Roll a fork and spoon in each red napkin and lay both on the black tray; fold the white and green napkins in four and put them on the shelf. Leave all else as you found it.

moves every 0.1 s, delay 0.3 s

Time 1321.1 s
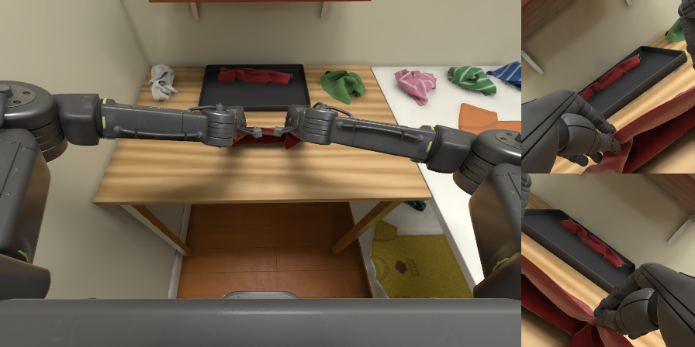C557 R522622366485596524499475597000t512540604i519543606m504542607r490538602l477540592e595571298 L488622364514596524501524403000t512461605i518455606m502461605r489462602l477460592e415557306 E500557

R500520487502500500500 L500519487502500500500
R501520490502500500500 L500519489502500500500
R500519492502500500500 L500519492502500500500
R500519495502500500500 L499520494502500500500
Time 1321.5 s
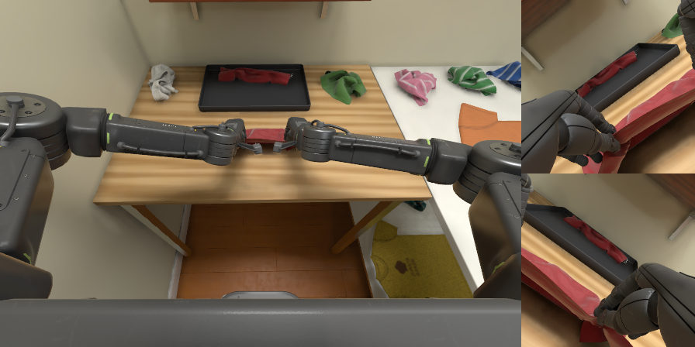C557 R522627362486595526499474596000t512540604i519543606m504542607r490538602l477540592e596574296 L488627360514596526501526403000t512461605i518455606m502461605r489462602l477460592e415560305 E500557

R500519496503500500500 L499520496502500500500
R500519497 L499519497503500500500e505513499
R500517497502500500500 L500517497
R500513498502500500500e496505500 L500512498502500500500
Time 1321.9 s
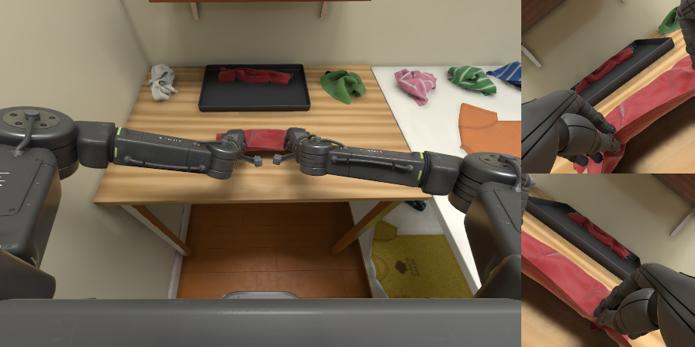C557 R522635359486595529499471596000t512540604i519543606m504543607r490538602l477540592e595580293 L488635358514595528501529404000t512461605i518455606m502461605r489462602l477460592e416567304 E500557

R500508498e497502501 L500507498
Re498500501
hold
hold
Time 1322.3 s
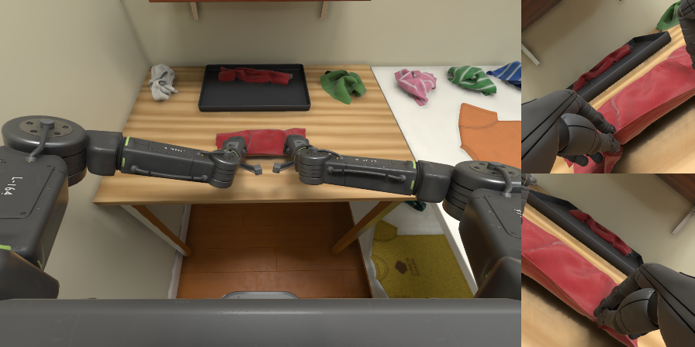C557 R522640359485594531499469595000t512540604i519543606m504543607r490538602l477540592e594583293 L488640357513594530501531405000t512461605i518455606m502461605r489462602l477460592e417570304 E500557

L500500499
hold
hold
hold
hold
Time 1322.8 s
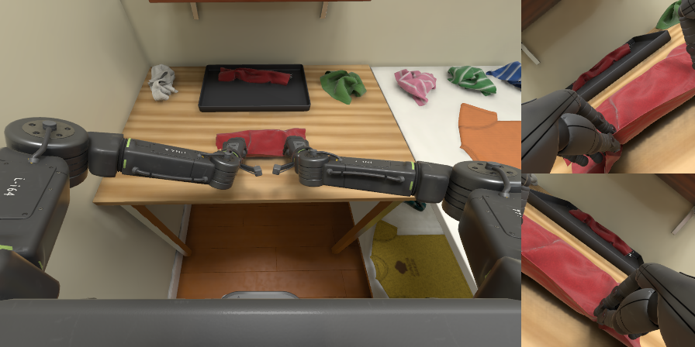C557 R522641359485594531499469595000t512540604i519543606m504542607r490538602l477540592e594583293 L488641357513594530501531405000t512461605i518455606m502461605r489462602l477460592e417570304 E500557

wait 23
Rt504525485
hold
hold
hold
hold
hold
hold
hold
hold
hold
hold
hold
hold
hold
hold
hold
hold
hold
hold
hold
hold
Rt504524486 Lt504470484i497521490
R500500498t503517491i498487494m500491494r500502500l500502500 L500499498t503478489i498516493m502506496r500499500l500499500
R500500497t501500498i499500499m499501497r499510501l499507501 L500499497t501496497i499504498m501497499r500493501l500494500
Rt500495501i498500499m500501498r500506500l500505500 L500500497t500501500i499503499m501497500r500496500l500497500
R500500497t499488502i496506500m500507499r500506499l500509500 L500500497t500508500i499496499m501491500r500493500l500492500
R500500497t500488503m500505500r500503499l500504500 L499501497t500505500i499500499m501495500r500498500l500497500
R499500497t501482502i497509499m501510499r500508500l500508500 L500500496t500509498i499495498m501490499r500493500l500494500
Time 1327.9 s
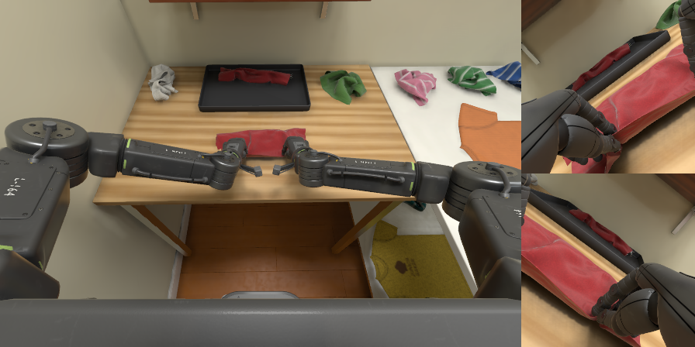C557 R522641358485594531499469595000t513541602i520544606m503544605r489544603l476545592e594583292 L488641357513594531501531405000t513463605i518456606m503459605r489458602l477457592e417570304 E500557

R499500497t500494501i499503500m500502500r500504500l500503500 L500500496500499500500t500503499i500498499m500497500r500497500l500498500
R499500497t500494500i500506500m500505500r500507500l500507500 L500500497t500506500i500493500m500494500r500493500l500493500
R500499498499500500500t500499499i501502500r500504500l500504500 Li500495501r500495500l500494500
R500497499t500494499i501508500m500508500r500509500l500508500 L500497499t500509501i500491501m500492501r500491500l499490500
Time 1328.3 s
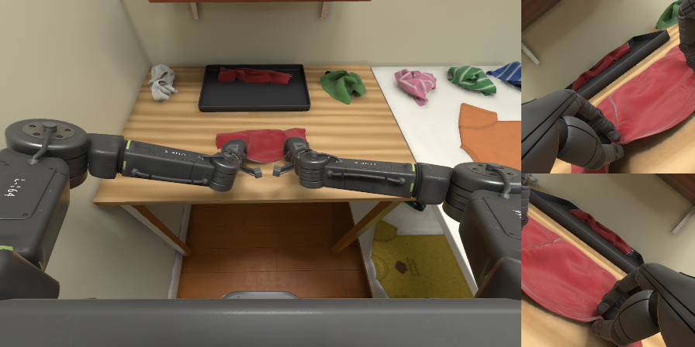C557 R522641358485594531499469595014t513525605i517552605m504552605r489550602l477552592e594583292 L488641356513594531501531405007t513471604i518452604m504450605r489452602l477451592e417571304 E500557

R500494500499500499500t500499500i500502500m500502500r500502500l501502500 L500494499t500503500i500497500m500497500r500496500l500496500
R500489500t500495500i500506500m500505500r500506500l500506500 L499489500t500507500i500493500m500493500r500493500l500493500
R500485501499500499500t500498500i500502500m500502500r500502500l500503500 L499486501499500501500t500501500i500499500m500499500r500498500l501498500
R500483502t500492500i500508500m500508500r500508500l500508500 L500483502t500507500i500493500m500494500r500493500l501493500
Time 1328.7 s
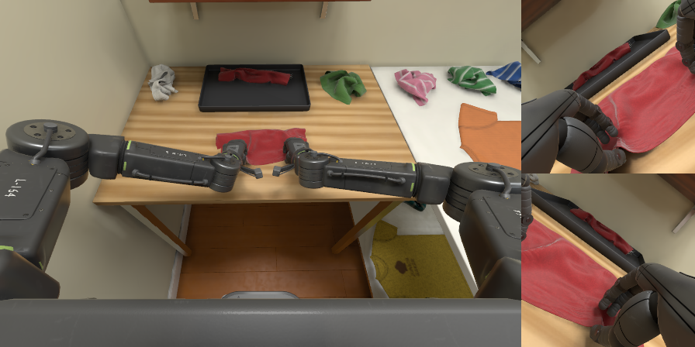C557 R522641358485594530499470595022t513522604i518556605m503557605r489557602l476558592e594583292 L488641356513594531502531405019t513476605i518445605m504445605r489445602l476443592e417571304 E500557

R499483503499500499500t500498500i500502500m500502500r500502500l500502500 L500483503498500501500t500502500i500498500m500498500r500498500l500498500e500486504
R500485503498500499500t500494500i500506500m500506500r500506500l500506500 L500485504t500507500i500493500m500493500r500493500l500493500
R500487504t500498500i500501500m500501500r500502500l500502500 L499487505498500501500t500502500i500499500m500498500r500499500l500499500
R500490506497500499500t500493500i500507500m500507500r500507500l500507500 L499491506497500501500t500507500i500494500m500494500r500494500l500494499
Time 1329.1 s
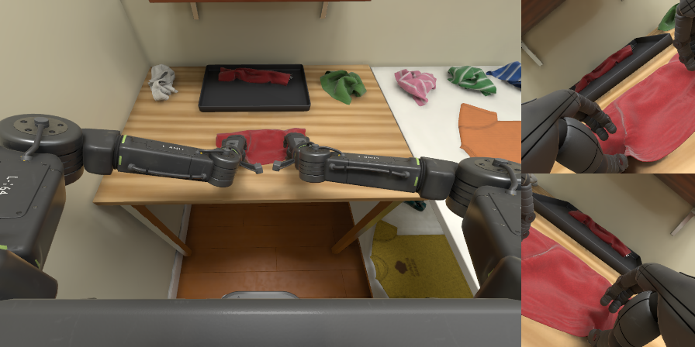C557 R522635358487595529499471596033t512517604i518563605m503563605r489563602l477565592e595580293 L488635356512595529501529404030t513482605i518439605m504440605r489439602l477437592e416567304 E500557

R499493509497500499500t500498500i500502500m500502500r500502500l500501500 L498494508496499501500t500502500i500498500m500499500r500499500l500499499
R499496512495501499500t500493500i500506500m500506500r500506500l500506500 L498496511495499501500t500507500i500493500m500493500r500493500l500493500
R498496515494501499500t500498500i500501500m500501500r500501500l501501500 L498497515494500501500t500502500i500498500m500498500r500498500l500498500
R499497518493500499500t500493500i500507500m500507500r500507500l501504500e488488513 L498496518494500501500t500507500i500494500m500493500r501493500l500494500
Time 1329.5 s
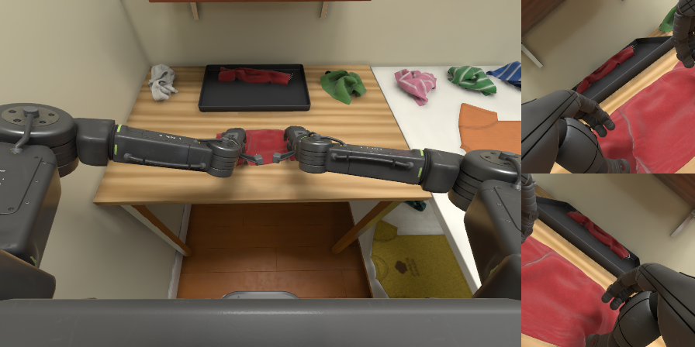C557 R522632361488596526499474597043t512512605i518567605m503567605r489568602l476570592e595578295 L487632359511596526501526403040t513487605i518435605m504435605r489434602l477432592e416564305 E500557

R499497520493500499500t500498500i500502500m500502500r500502500l500501499 L498497520493500501500t500502500i500498500m500498500r501498500l500499500
R498497521492500499500t500493500i500507500m500507500r500507500l500506498 L498497521492500501500t500507500i500493500m500493500r500493500l501496500e512488507
R499497522492500498500t500498500i500502500m500502500r500502500l500502499 L498497521492499501500t500502500i500498500m500498500r500498500l500499500
R498497520493500498500t500493500i500507500m500507500r500507500l500507498 L498497519493500501500t500507500i500493500m500494500r500494500l500494498
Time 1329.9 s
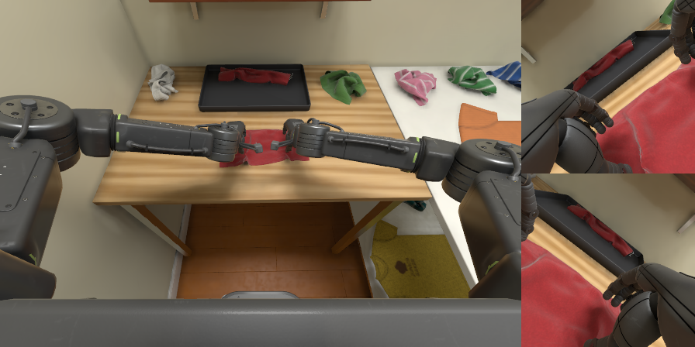C557 R521631366489598518499482598053t512507605i518572605m503572605r489573602l477573592e591574299 L487631364510598519501519402050t512492605i518430605m504429605r490429602l476427592e418561307 E500557

R499498518494500499500t500497500i500502500m500503500r500502500l500501500 L498497517494500501500t500503500i500498500m500498500r500498500l500497499
R499497515495500499500t501492500i500507500m500507500r500507500l500505498 L499498514495500500500t500508500i500493500m500493500r500493500l500493497
R499497511496500500500t501492500i500508500m500508500r500508500l500506497 L499497511496500500500t500510500i500492500m500490500r500491500l500492497
R500498506 Lr500491500
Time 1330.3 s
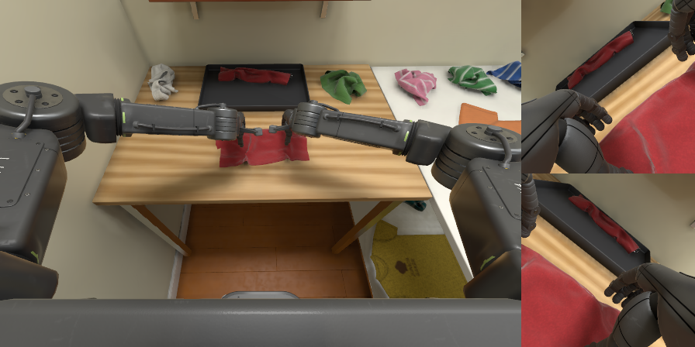C557 R521631373491599510498490599062t512502605i518577606m503577605r489578602l477579590e587572302 L486631371509599511501510401060t512497605i518424605m503425605r490424602l477423591e421558308 E500557

L500498502499500500500i500495500
Rt500499500
R500499499
hold
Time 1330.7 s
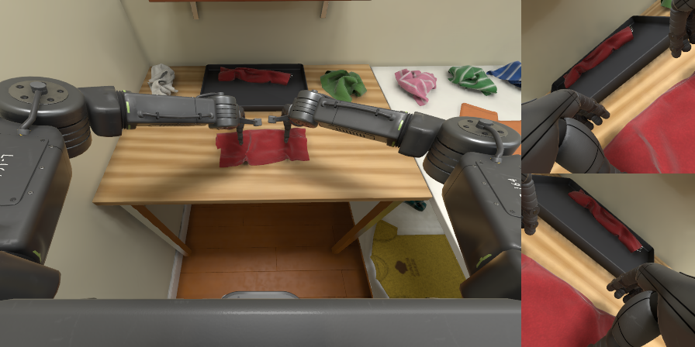C557 R521630377491599505499495600079t513493604i518586605m503585605r489586602l477585587e583570304 L486630374509599506501506400080t512507604i518415605m503415605r490414602l477416588e424557309 E500557

hold
hold
L499500499
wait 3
R500502500499500499500 L500502501499499500500
R500505502498499499500t500499500i500501500m500501500r500501500l500501500 L500505503498498500500t500501500i500499500m500499500r500499500l500498499
R500509503497498499500 L500508505497497500500
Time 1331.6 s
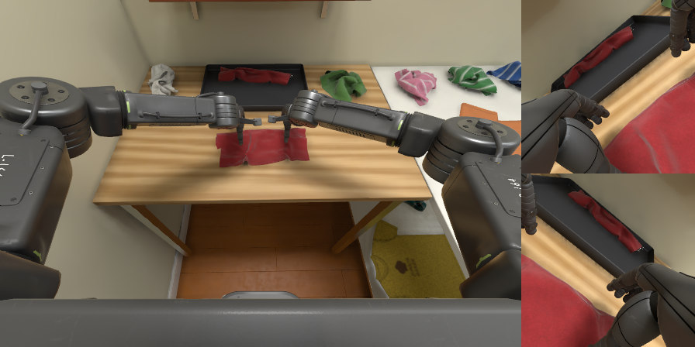C557 R521630377491599505499495600080t513493604i518586605m503586605r489586602l477585587e583570304 L486630374509599506501506400081t512507604i518414605m503414605r490414602l477416588e424557309 E500557

R500510504497498500500 L500510506497497500500m500499500r500499500l500498499
R500511503 L500511505497497500500
R500511502498499500500 L500511503497497500500
R500512500 L499510501
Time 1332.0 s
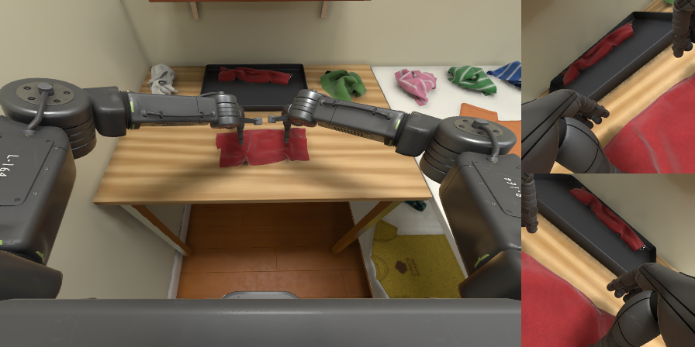C557 R521632378492600503497497600080t513492604i518586605m503586605r489587602l476586587e581571305 L486632376509600503504503400081t512508604i518414605m503414605r489413602l477415587e427559310 E500557

R500511500 L500510500
R499511499 L500511499e506505500
R499511499 L500511499
R500511498 L499511499
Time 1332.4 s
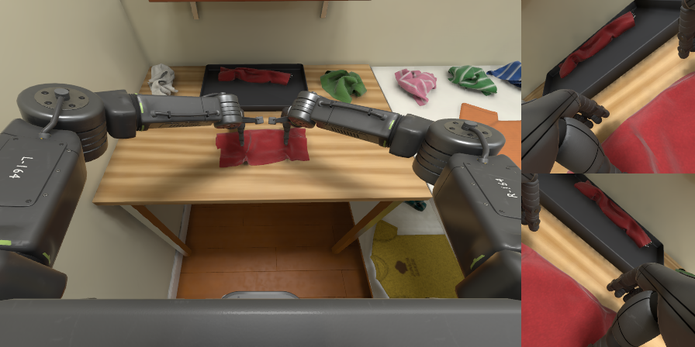C557 R521636379492600500496499600080t513492604i518586605m503586605r489587602l477585587e580572305 L485636377509600500507500400081t512508604i518414605m503413605r489413602l477414587e429561310 E500557

R501510499 L499510499
R501508499 L500508499
R500506499 L500506498
L500504498
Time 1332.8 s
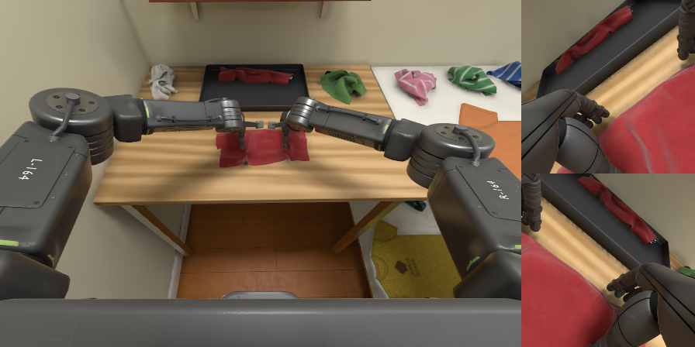C557 R521641379492600500496500600080t513492604i518586605m503586605r489587602l477585587e578575305 L485641377509600500507500400081t512508604i518414605m503413605r489413602l477414587e431563310 E500557

hold
hold
hold
hold
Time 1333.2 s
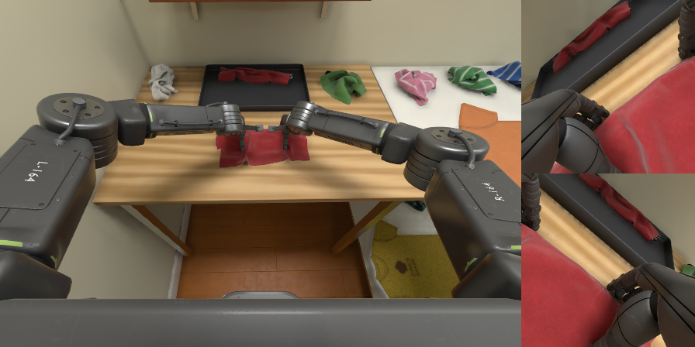C557 R521643379492600500496499600080t513492604i518586605m503586605r489587602l477585587e577576304 L485643377509600500507500400081t512508604i518414605m503413605r489413602l477414587e431564310 E500557

R499501499 L500500499
R499502498 L500501498
R499502498
Rm501501500
L500501499
hold
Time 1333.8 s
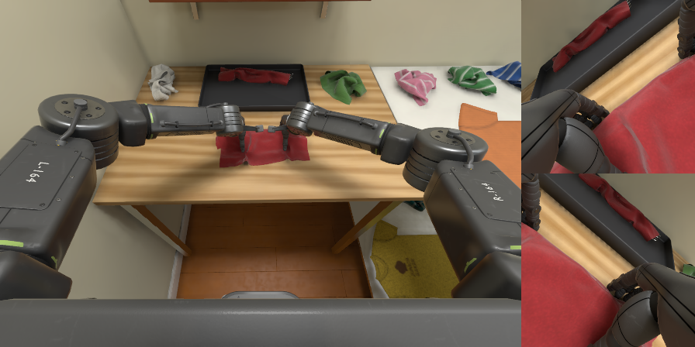C557 R521643379492600501496499600080t513492604i518586605m503587605r489587602l477585587e577576305 L486643377508600501507500400081t512508604i518414605m503412605r489413602l477414587e431565310 E500557

hold
Rt500501500m501499501 Lt500499500i499500500m500502500r500501500
hold
Rt500502501i500499500m501497501r500498500l500499500 Lt500498500i500501500m500504500r500502500l500501501
Rt500507502r500494500l500497502 Lt500495501m500502500r500505500l500504502
Rt500518503i499494502m501495501 Lt500487502i500504501m500505501r500505500l500504502
R500500498t500528502i499490502m501492501 Lt500501500i500500499m500503501r500499500l499500500
